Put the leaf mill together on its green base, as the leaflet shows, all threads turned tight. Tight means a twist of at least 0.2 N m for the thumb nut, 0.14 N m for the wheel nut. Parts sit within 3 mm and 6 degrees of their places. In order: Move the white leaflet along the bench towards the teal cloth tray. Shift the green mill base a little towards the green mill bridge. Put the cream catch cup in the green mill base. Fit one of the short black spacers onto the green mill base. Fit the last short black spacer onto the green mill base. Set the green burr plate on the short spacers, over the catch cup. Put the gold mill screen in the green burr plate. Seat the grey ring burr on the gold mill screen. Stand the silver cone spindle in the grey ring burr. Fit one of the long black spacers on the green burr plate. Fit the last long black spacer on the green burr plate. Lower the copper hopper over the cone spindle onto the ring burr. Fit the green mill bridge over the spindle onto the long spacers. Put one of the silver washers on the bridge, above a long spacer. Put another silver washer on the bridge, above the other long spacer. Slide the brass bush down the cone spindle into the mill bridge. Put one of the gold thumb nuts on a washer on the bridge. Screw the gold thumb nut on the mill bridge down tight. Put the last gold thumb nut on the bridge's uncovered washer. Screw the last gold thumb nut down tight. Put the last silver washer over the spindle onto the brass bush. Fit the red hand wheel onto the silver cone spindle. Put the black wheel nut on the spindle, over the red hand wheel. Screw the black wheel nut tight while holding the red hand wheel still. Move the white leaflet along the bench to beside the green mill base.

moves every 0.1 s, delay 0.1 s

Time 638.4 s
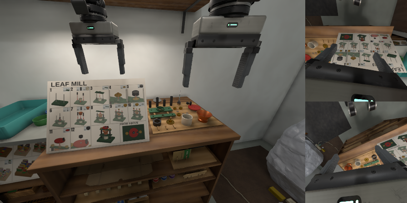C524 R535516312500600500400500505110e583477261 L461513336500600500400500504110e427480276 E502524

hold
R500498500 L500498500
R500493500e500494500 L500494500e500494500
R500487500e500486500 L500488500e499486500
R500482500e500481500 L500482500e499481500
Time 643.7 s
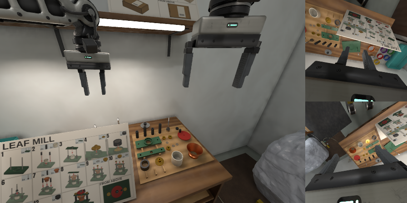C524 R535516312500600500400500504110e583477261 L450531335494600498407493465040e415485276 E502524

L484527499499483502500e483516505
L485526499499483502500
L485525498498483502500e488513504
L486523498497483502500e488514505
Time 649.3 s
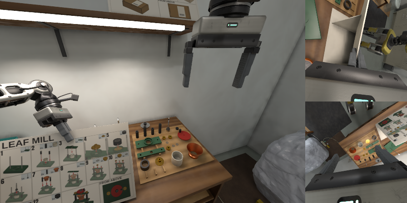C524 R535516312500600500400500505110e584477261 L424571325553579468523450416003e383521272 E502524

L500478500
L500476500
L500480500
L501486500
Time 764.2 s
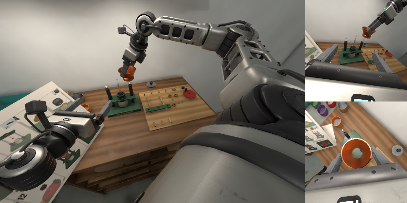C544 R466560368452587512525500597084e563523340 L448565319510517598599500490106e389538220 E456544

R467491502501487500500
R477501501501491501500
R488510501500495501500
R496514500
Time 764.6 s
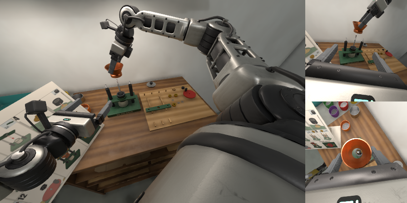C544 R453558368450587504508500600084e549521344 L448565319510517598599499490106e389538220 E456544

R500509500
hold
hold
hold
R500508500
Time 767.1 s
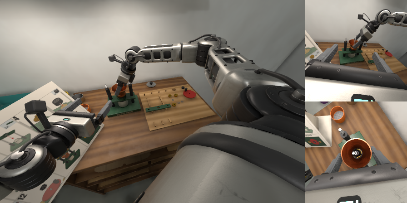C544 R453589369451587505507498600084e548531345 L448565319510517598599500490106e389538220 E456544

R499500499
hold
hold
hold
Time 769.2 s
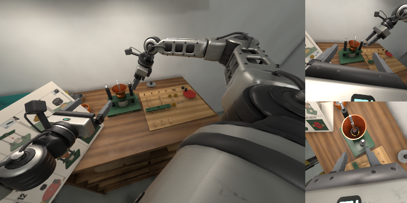C544 R480581366458591500499500600054e570529338 L448565319510517598599500490106e389538220 E456544

R540530493500489490500
R538537494500490490500
R537539494501491490500
R537540494502491491500
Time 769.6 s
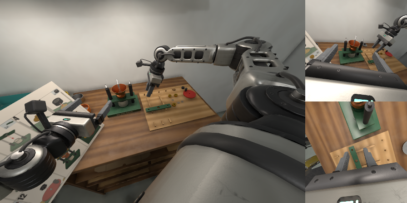C544 R495594363470595495485500599043e575531335 L448565319510517598599499490106e389538220 E456544

R536538495502492491500
R529531496501493493500
R520521497501495495500
R511511499501498497500
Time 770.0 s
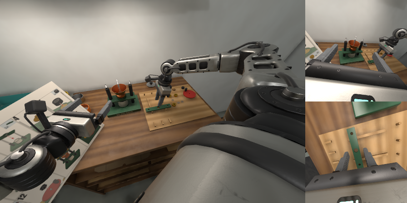C544 R509609361482598495474500596043e580533333 L448565319510517598599500490106e389538220 E456544

hold
hold
hold
R498505500
R497512499
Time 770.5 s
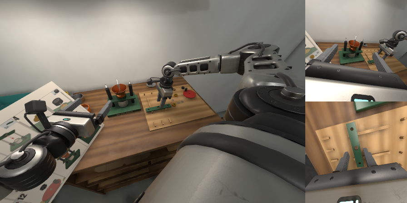C544 R510611361483598495473500596043e580533332 L448565319510517598599500490106e389538220 E456544

R497518499
R497519499e490501507
R497515499e492500505
R498509501
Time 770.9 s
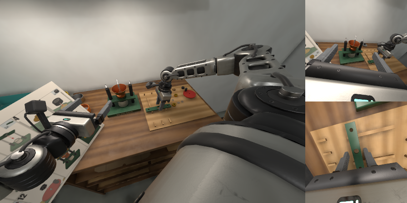C544 R509618360484599495473500596043e577534334 L448565319510517598599500490106e389538220 E456544

hold
R500501500
R500500500500499500460
R500500500500499500460
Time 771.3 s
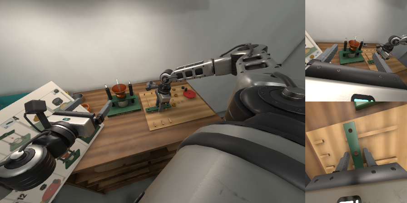C544 R509620361483598495473500596043e576534335 L448564319510517598599500490106e389538220 E456544

R500500500500500500460
R500500499500500500490
R500498500500500500490
R499490500500500500490
R496480501
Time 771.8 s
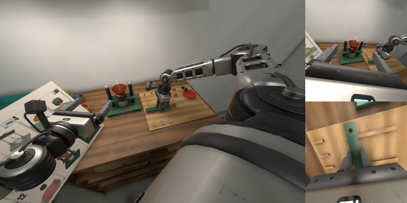C544 R509620360484599495472500596027e576534335 L448564319510517598599500490106e389538220 E456544

R488470501
R479464503
R472461504
R469461505
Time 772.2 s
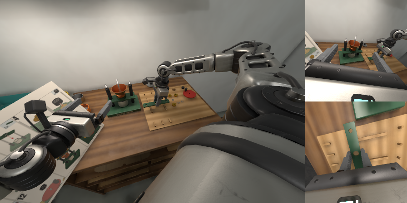C544 R503608361483599495472500596027e575533335 L448564319510517598599500490106e389538220 E456544

R467461505
R467460505
R468460504
R468461504e472486509
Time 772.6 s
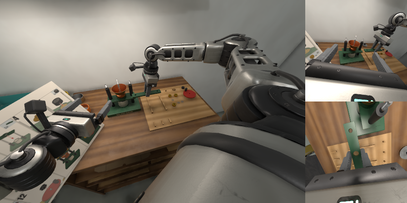C544 R489591363484599495472500596027e566529340 L448564319510517598599500490106e389538220 E456544

R467462505e470485508
R466463505e466484507
R463469505
R460477506
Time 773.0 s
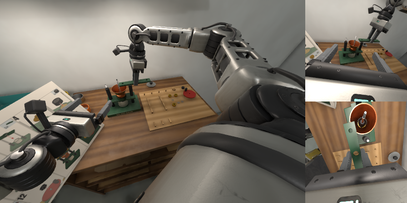C544 R475574365484599495472500596027e552523344 L448564319510517598599500490106e389538220 E456544

R457486506
R457494506
R470504504
R486510502
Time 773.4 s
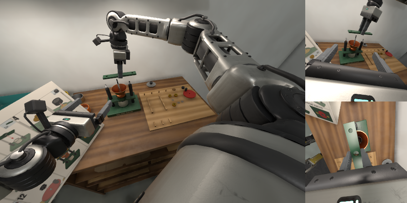C544 R457567368484599495472500596027e532520344 L448564319510517598599500490106e389538220 E456544

R497508501
hold
R500500500
hold
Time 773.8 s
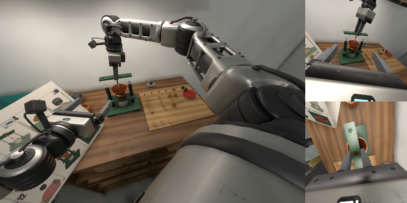C544 R453570368483599495472500596027e529521344 L448564319510517598599500490106e389538220 E456544

R500500500
R500502500
R500504500
R500507501500499500500
R501510501
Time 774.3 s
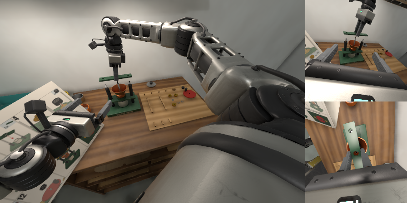C544 R453572368483599495472500596027e529522344 L448564319510517598599500490106e389538220 E456544

R500513500
R500514500
R500511500
R501506500
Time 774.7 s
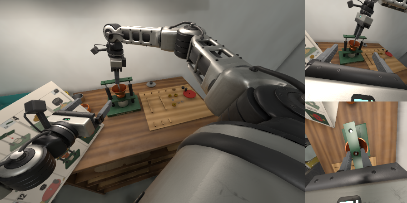C544 R453577369484599495471500596027e529524345 L448564319510517598599500490106e389538220 E456544

hold
R500500500
hold
hold
R500501499
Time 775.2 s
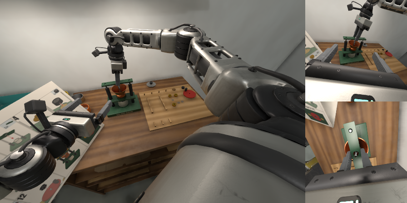C544 R453579369484599495471500596027e529525345 L448564319510517598599500490106e389538220 E456544

R500503499
R500505500
R500507501
R500508500
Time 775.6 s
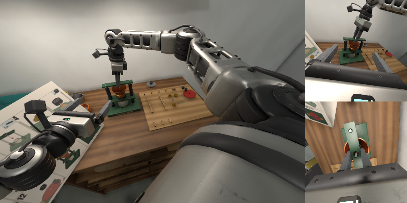C544 R453581369483599495471500596027e529525345 L448564319510517598599500490106e389538220 E456544

R500508500
R500506500
R500504500
hold
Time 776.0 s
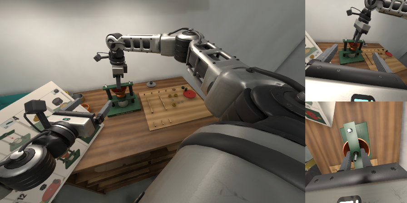C544 R453584369483599495471500596027e529527345 L448564319510517598599500490106e389538220 E456544

R500501500500500500510
hold
hold
hold
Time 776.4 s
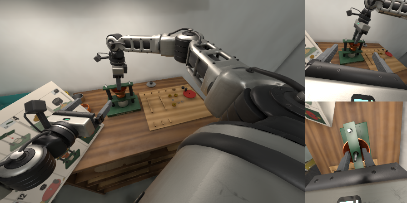C544 R453585369483599495471500596037e529527345 L448564319510517598599500490106e389538220 E456544

R502499500
R507492501
R513484504500501500500
R521481505500504499500
R528482506500508499490
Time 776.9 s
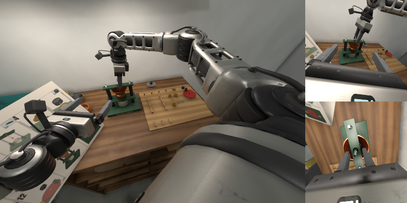C544 R456581369483599495472500596037e532526345 L448564319510517598599499490106e389538220 E456544

R534486507500512499500
R537491507500515498500
R538498506500517497500
R538502506500518497500
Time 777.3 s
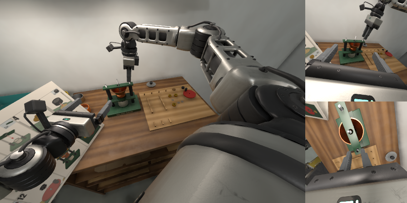C544 R470575372485599498489500599027e544524345 L448564319510517598599500490106e389538220 E456544

R538507506500518497500e528500495
R538512506499517497500e527502494
R538518506499517497500e526504493
R538523506499517497500
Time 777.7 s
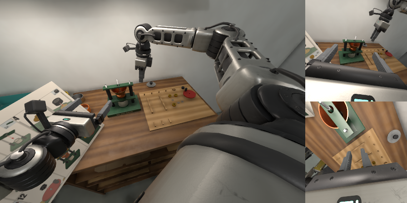C544 R489579375490599502519500598027e561525342 L448565319510517598599500490106e389538220 E456544

R538526506499517497500
R538528506499518497500
R538529505499518498500
R538529505499517498500
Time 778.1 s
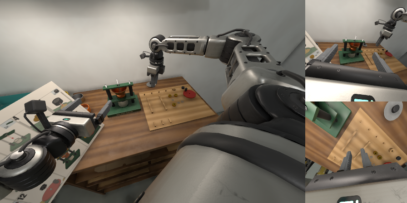C544 R506591378494600503545500589027e571529338 L448564319510517598599500490106e389538220 E456544

R538529505499517498500
R538529506499518498500
R538529506498518498500
R537528505498517498500
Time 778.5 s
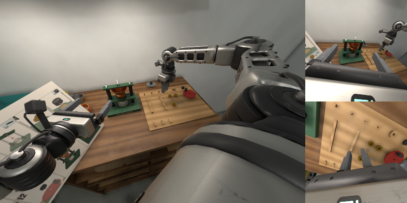C544 R520602380497600502565500576027e577531335 L448564319510517598599500490106e389538220 E456544

R530523504499514498500
R521516503499509499500
R510508501500505500500
R503502500
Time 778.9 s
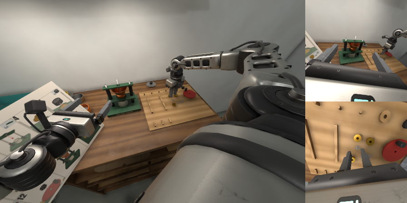C544 R534612382500600500579500561027e580532332 L448564319510517598599500490106e389538220 E456544

hold
hold
hold
R500505500
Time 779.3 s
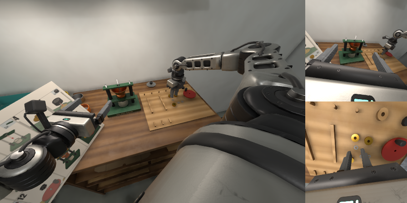C544 R534613382500600500580500560027e580533332 L448565319510517598599500490106e389538220 E456544

R500512500
R500519500
R500521500
R500517500
